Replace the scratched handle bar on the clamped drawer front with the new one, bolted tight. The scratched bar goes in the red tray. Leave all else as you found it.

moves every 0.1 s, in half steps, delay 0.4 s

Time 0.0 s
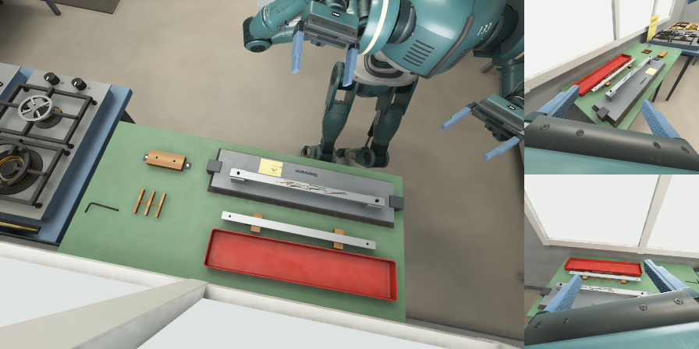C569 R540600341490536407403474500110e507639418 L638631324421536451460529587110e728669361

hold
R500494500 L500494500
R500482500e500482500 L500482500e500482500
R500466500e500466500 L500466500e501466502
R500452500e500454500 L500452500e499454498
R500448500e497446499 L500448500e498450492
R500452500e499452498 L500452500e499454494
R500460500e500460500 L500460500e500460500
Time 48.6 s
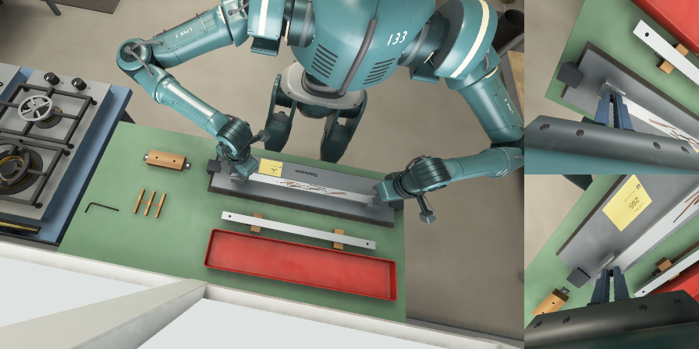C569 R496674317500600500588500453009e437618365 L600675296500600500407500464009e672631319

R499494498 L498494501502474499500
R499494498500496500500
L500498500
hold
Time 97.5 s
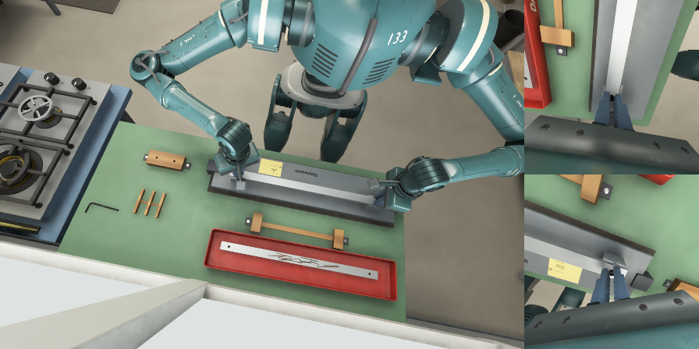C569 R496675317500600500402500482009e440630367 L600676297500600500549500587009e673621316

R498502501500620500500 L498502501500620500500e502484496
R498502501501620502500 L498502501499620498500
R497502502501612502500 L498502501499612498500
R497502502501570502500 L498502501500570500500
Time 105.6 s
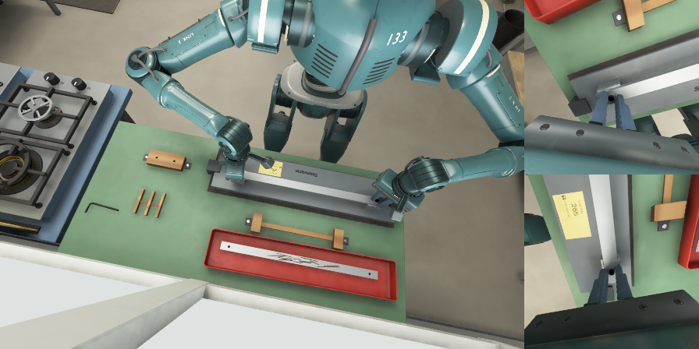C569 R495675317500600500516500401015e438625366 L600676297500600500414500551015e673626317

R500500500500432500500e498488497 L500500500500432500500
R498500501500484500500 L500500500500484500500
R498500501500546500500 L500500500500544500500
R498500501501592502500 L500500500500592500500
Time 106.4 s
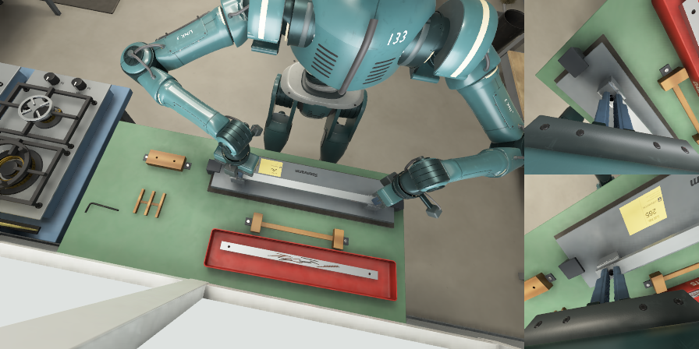C569 R495675317500600500584499445009e438623366 L600676297500600500404500471009e672629318

R498500501500618500500 L498500501500618500500
R498500501501618502500 L498500501500618500500
R498500501501616502500 L498500501499616498500
R497500500500618500500 L498500501499616498500
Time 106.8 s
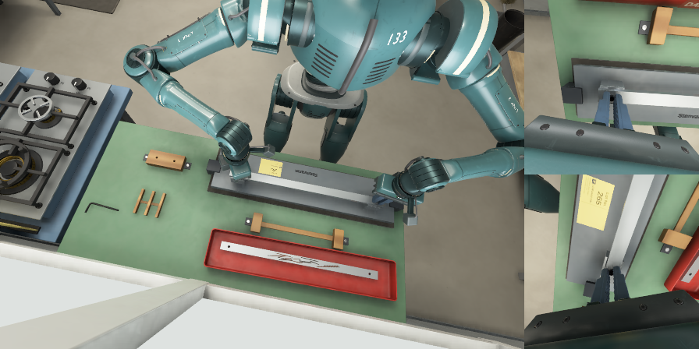C569 R495675317500600500512500401009e438625366 L600676297500600500416500554009e673626317

R497500500500618500500 L498500501500618500500
R497500500501618502500 L498502501500618500500e502482496
R497500500500618503500 L498502501500618500500
R497500500500618503500 L498502501500618500500
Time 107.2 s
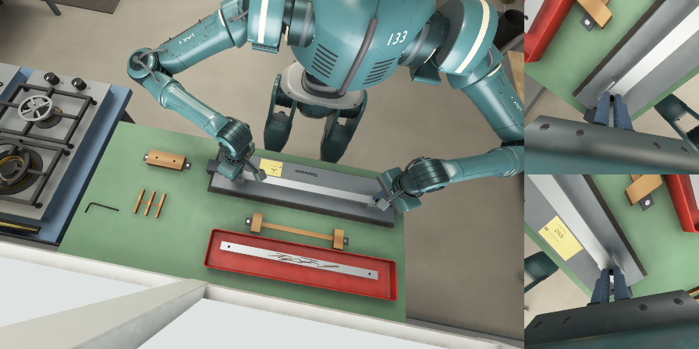C569 R495675317500600500432500427009e439628367 L600676297500600500487500599009e673623316

R497500500500618503500 L498502501500618500500
R497500500501616502500 L498502501499616498500
R497502500500618500500 L498502501499616498500
R496502501500618500500e502510506 L498502501499618498500
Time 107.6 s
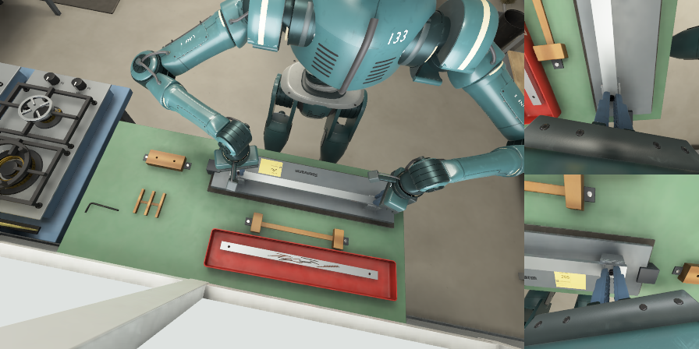C569 R496675317500600500400500506009e440631368 L600676297500600500568500573009e673620316

R497502502501618502500 L498502501500618500500
R498502501501610502500 L498502501500610500500
R500502503501570502500 L498502501500570500500
hold
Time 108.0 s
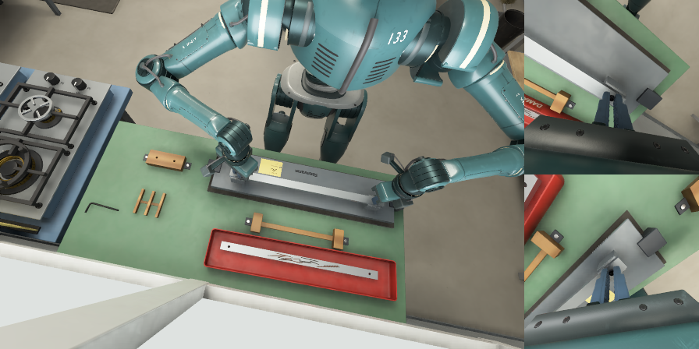C569 R496675317501600500440501580009e441634368 L600676297500600500600500495009e673618315

L498500501500504500500
hold
R498502501500500500513 L498500501500500500513
hold
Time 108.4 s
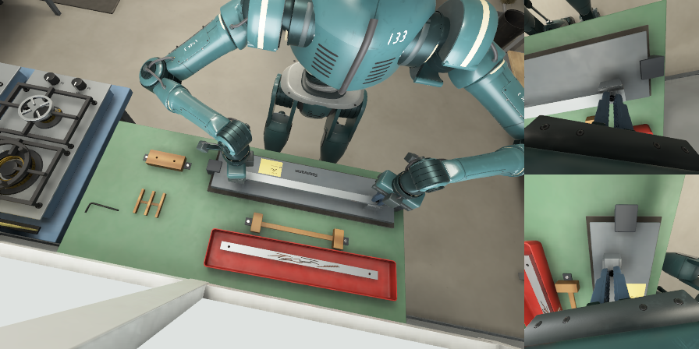C569 R495675317500600499499501600009e442636369 L600676297500600500578500437009e674617315

R500500500
hold
hold
R500494500 L500494500
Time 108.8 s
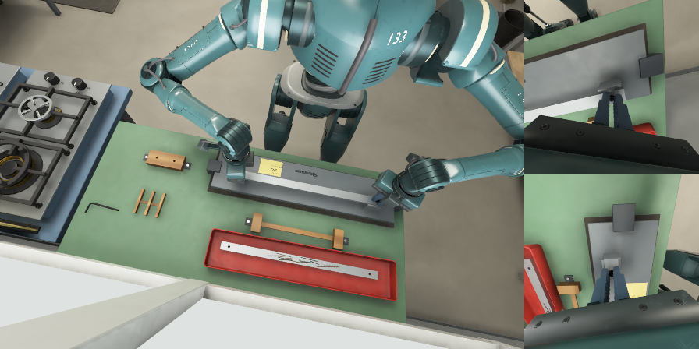C569 R495675317500600500499500600016e442636369 L600676297500600500577500437018e674617315

R500488500 L500488500
R500478500e494482492 L500478500
R500472500e489470488 L500472500
R500476500 L500476500
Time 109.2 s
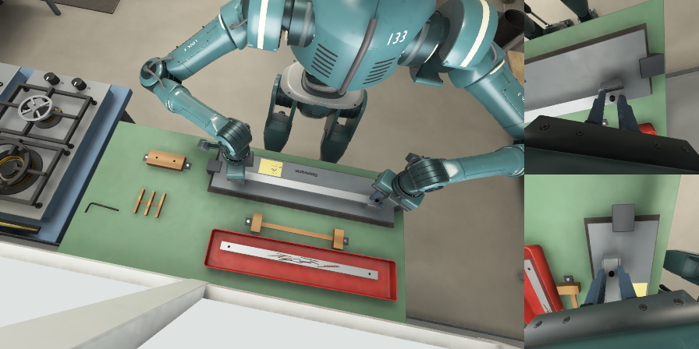C569 R495675317500600500499500600022e442636369 L600676297500600500577500437022e674617315

R502484499 L500484500
R502490499 L500492500
R500496500
hold
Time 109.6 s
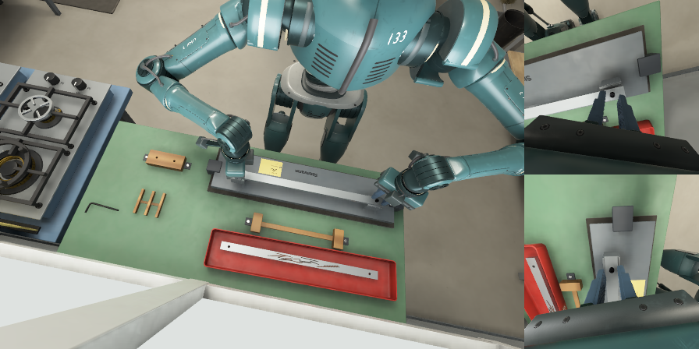C569 R495670317500600499499501600022e441631367 L600671297500600500578500437022e674615314

hold
hold
B500499500
B500494501
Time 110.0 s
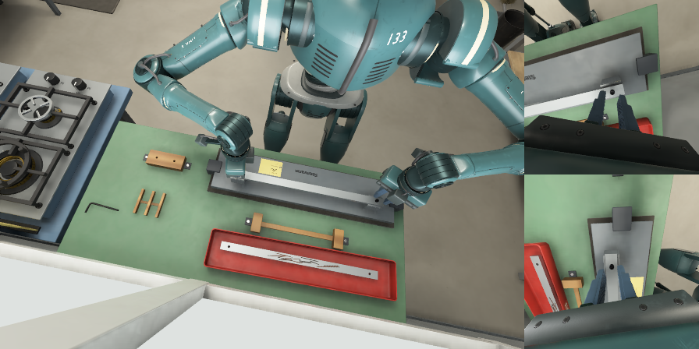C569 R495668317500600500499500600022e441631366 L600670297500600500578500437022e674615314

B499488502
B498482502
B498476503
B497472504
B497468504
B497466504
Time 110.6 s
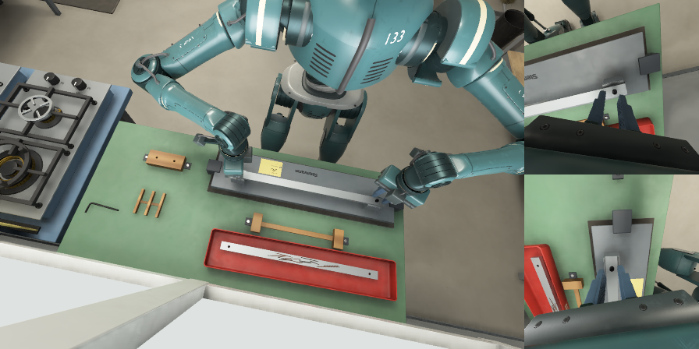C569 R492668317500600500499500600022e437631367 L597670298500600500578500437022e670615316

B497465505
B497465505
B497466505
B497468504
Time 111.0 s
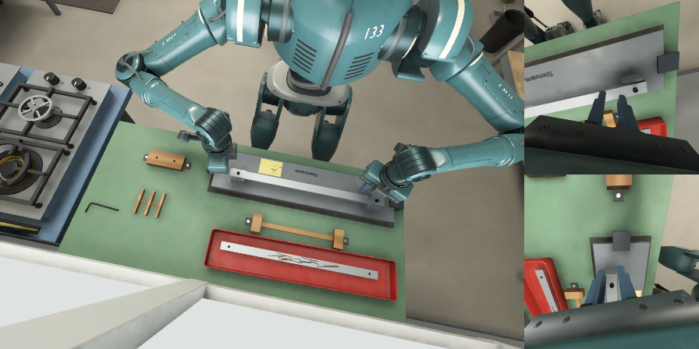C569 R481668320500600500498500600022e424631369 L586670301500600500578500438022e658615320

B498472504
B498476503
B498481502
B499487502
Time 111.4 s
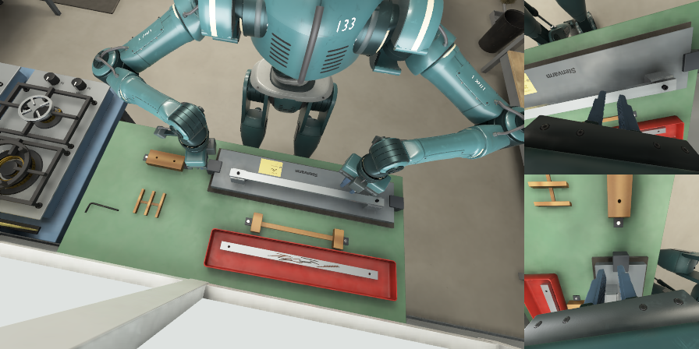C569 R467668323500600500496500600022e410631371 L573670306500600500579500439022e644615326

B500493501
hold
hold
hold
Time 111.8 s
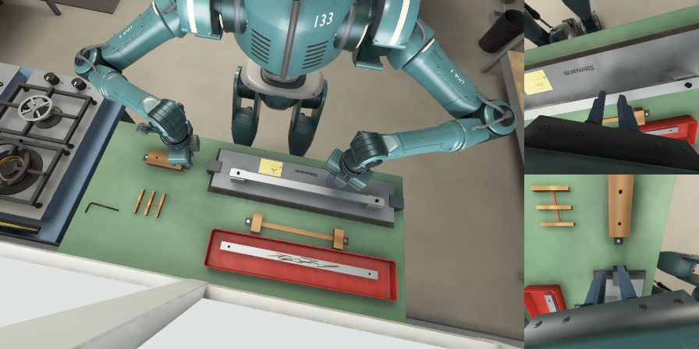C569 R458668325500600500495500600022e402631372 L564670308500600500580500440022e636615329

hold
hold
R488488496500486500500e491480501 L500488500
R472478490500468500500e480456506 L500476500
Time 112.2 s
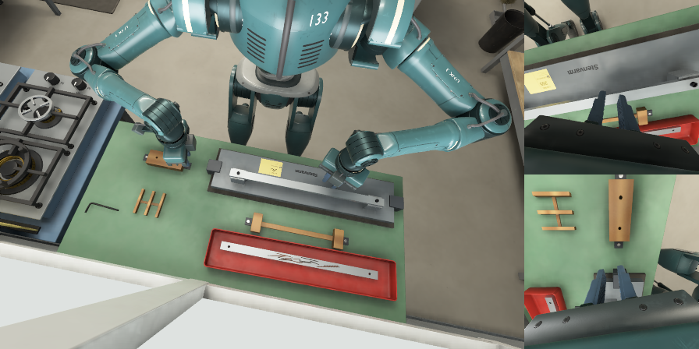C569 R457668324500600500495500600022e401631372 L563670308500600500580500440022e636615329

R445488478500440500500e470436520 L500466500
R424504471500414500500e470444534 L496462500501500502500
R413512468500402500500e478462536 L478464495501494509500
R410514468500398500500 L460468490503490515500
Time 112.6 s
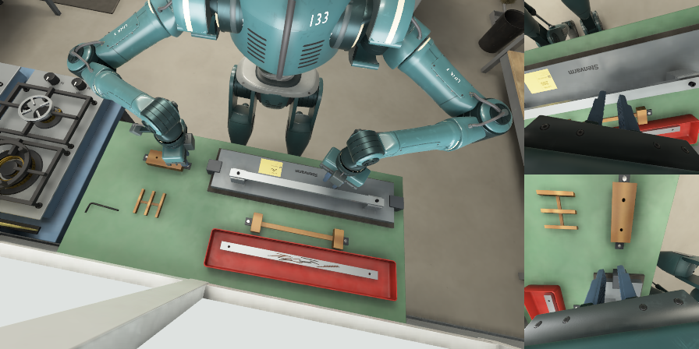C569 R455666323500600500484500599022e399627372 L563667308500600500580500440022e636614328

R410516468500398500500 L446474487504486521500
R413514468500398500500 L435480485506484524500
R413514468500398500500 L430486484507484526500
R413514468498398501500 L431486482507484526500
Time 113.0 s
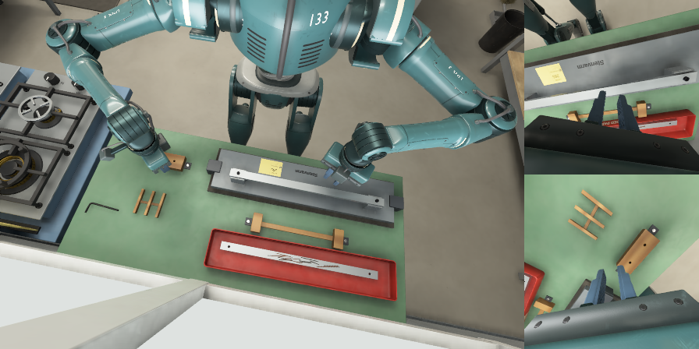C569 R437668317500600500425500566022e394618379 L559660307494600501582505443022e635612326

R413514468498398501500 L433484484509484528500
R413514468500398500500 L433484484509484528500
R413516468500398500500 L431484482510484527500
R413516468498398501500 L431484482512484526500
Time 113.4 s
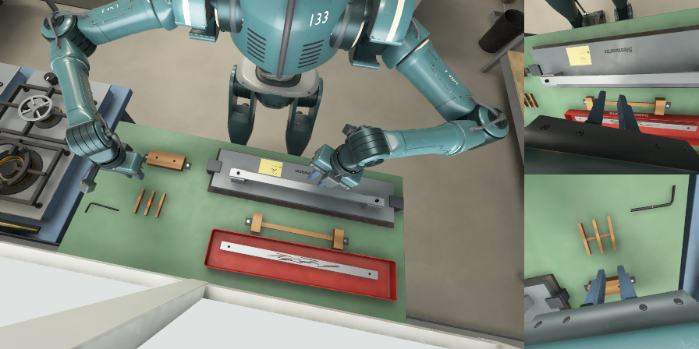C569 R418671310500600500400500497022e394616381 L544656304475597504586524454022e629614322

R418520470498402501500 L431482482512484526500
R425528472501410502500 L430482484511484528500
R443542478501430502500 L430482484513484527500
R468556487498460501500 L431482482515486526500
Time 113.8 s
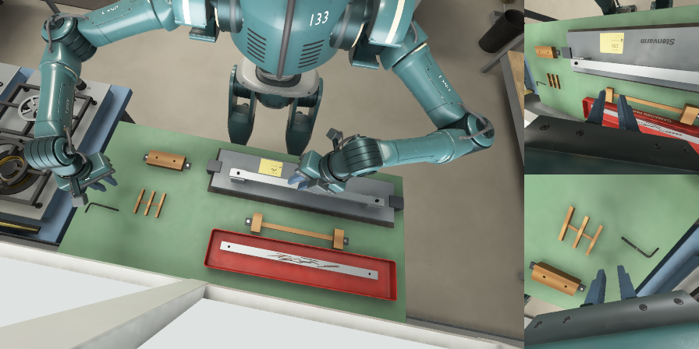C569 R399674302501600500429500430022e394617378 L529653300456590507584544467022e624618319

R488560496498484501500 L438484485514488525500
R497554499 L449486488511490521500
R500538500 L466490491507494515500
R500518500 L485496495
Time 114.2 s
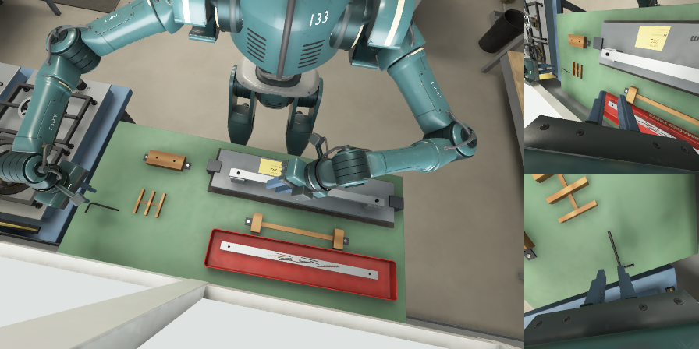C569 R387683298500600500471500404022e397620372 L514649297439578509576562482022e617622316

R501504502 L497498499501498502500
hold
hold
hold
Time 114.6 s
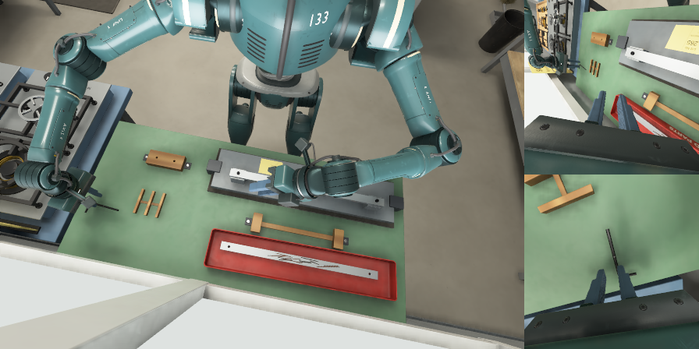C569 R386692297500600500473500404022e398623371 L506647295430571510570571490022e613625315

R501500497
R500502493500498500500
R502504489
R502504489500498500500
R502504492
R501506494500498500500
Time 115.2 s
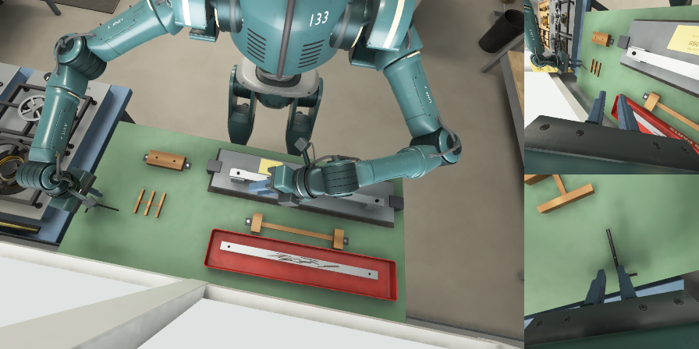C569 R386692297500600500473499404022e399623370 L506646295430571510570571490022e613625316

R501508497
R501510497
R502510499
R500510500
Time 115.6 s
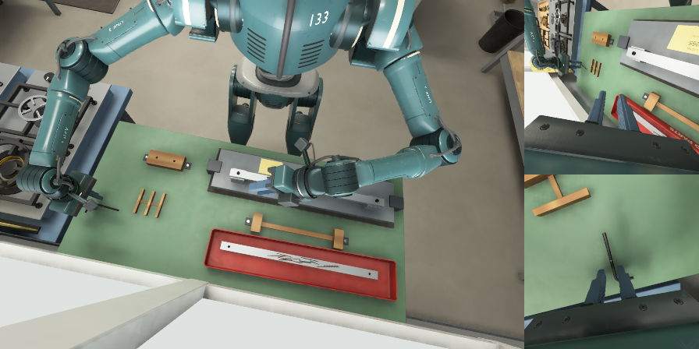C569 R387692295500600500475500403022e400624368 L506647295430571510570571490022e613625316

R500510500
R500510500
R500510500
R500500500
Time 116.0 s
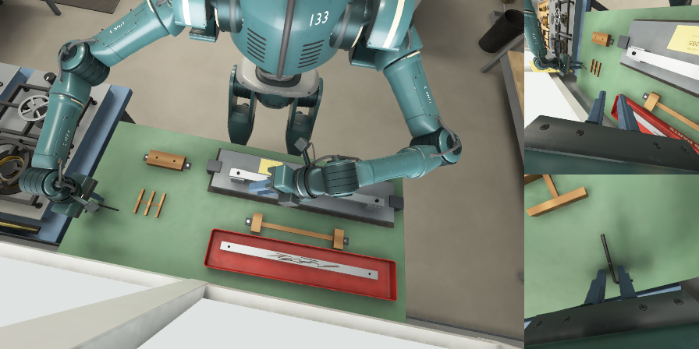C569 R387694295500600499475499403022e400624368 L506647295430571510570571490022e613625316

hold
hold
hold
hold
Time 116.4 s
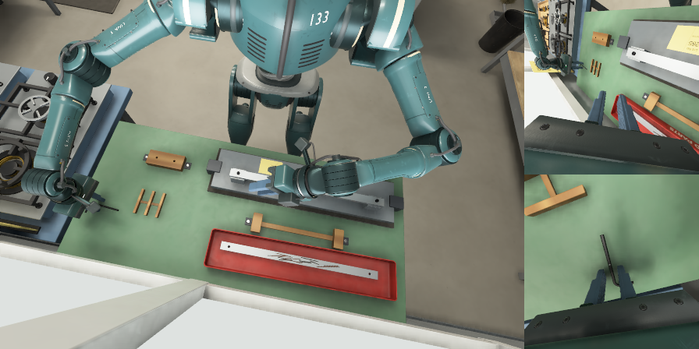C569 R387695295500600499475499403022e401625367 L506646295430571510570571490022e613625316

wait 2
R500500500500500500495
hold
R500500500500500500495
hold
R500500500500500500496
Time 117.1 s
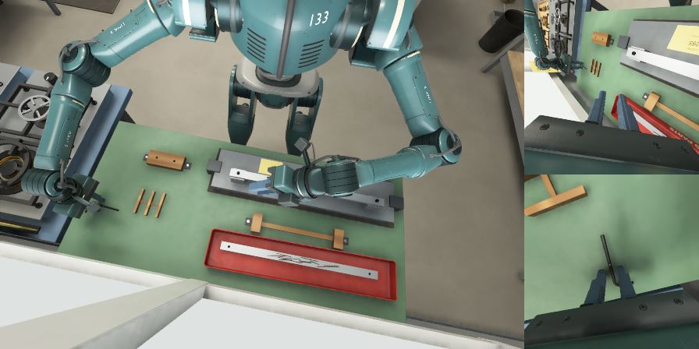C569 R387695295500600500475500403022e400625367 L506647295430571510570571490022e613625316

hold
R500500500500500500497
hold
hold
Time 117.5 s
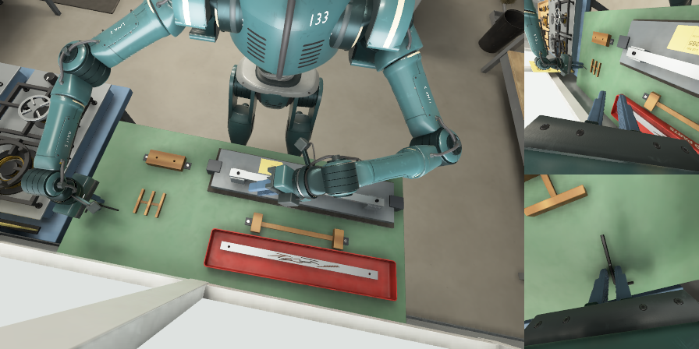C569 R387695295500600500475500403009e400625367 L506647295430571510570571490022e613625316

hold
hold
R500500500500500500505
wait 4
R500474500
R502446499
R506428498501502497500
R517428501500506496500
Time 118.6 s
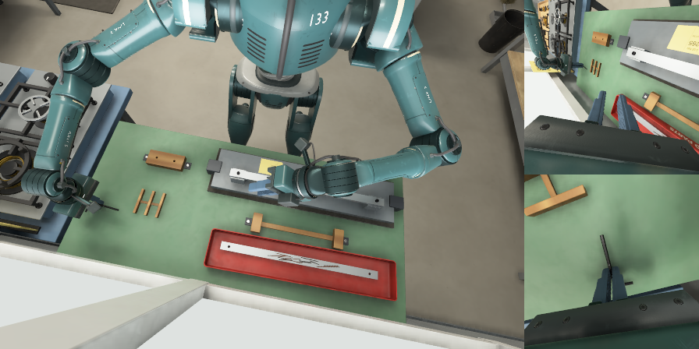C569 R387695295500600500475500403005e400625367 L506647295430571510570571490022e613625316

R547436503499518491500
R581450504499530484500
R604464506501536480500
R608472509502538477500
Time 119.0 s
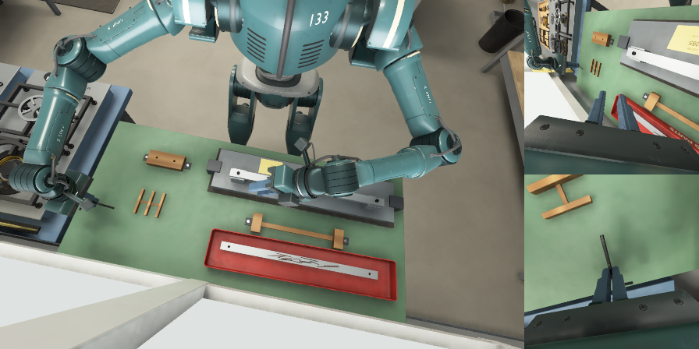C569 R388684295501600500474500403005e398620370 L506647295430571510570571490022e613625316

R610476508504540476500
R611476506505540475500
R611478506506540477500
R611476506506538477500
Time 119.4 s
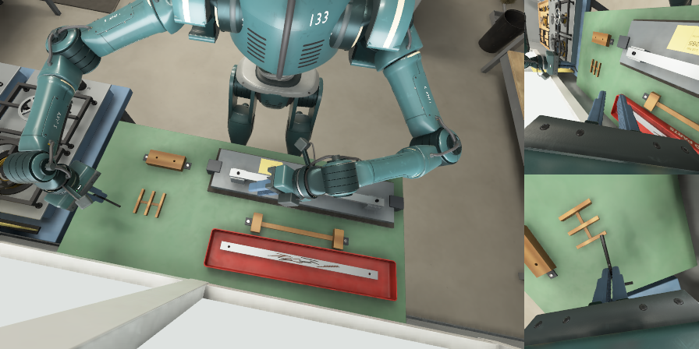C569 R406674296512599498454504412005e396619373 L506647295430571510570571490022e613625316

R611476506509538477500
R611476506513538475500
R609476506513538475500
R610476508513536475500
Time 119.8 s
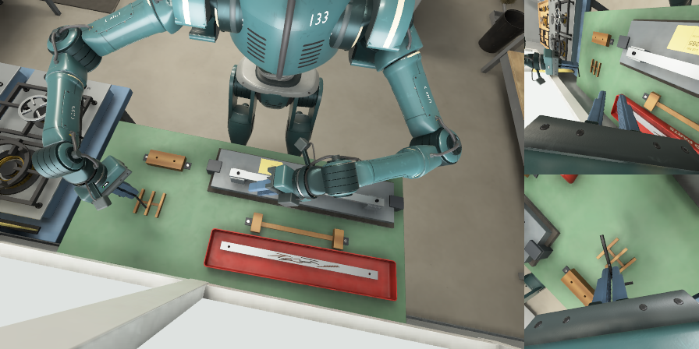C569 R430668298527596496431517429005e397620373 L506647295430571510570571490022e613625315

R611474506515536476500
R611474506517536475500
R610474508517534475500
R608474509520534475500
